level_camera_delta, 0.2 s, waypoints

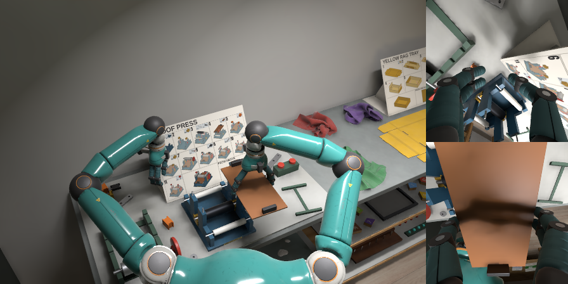R 136 959 952, 2 100 1, 93 -2 38, 126, tips 0 -75 145, 12 68 147, -12 68 147. L -199 1007 1046, 0 100 0, 27 0 96, 39, tips 0 29 145, 12 -28 147, -12 -28 147. Base. Camera 1177, 0 63 78, 100 0 0

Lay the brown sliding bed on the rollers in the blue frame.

R454485474500497500486t500514505i500487503m500489503 L446516517500517501501t500500500i500500500m500500500 B500500500
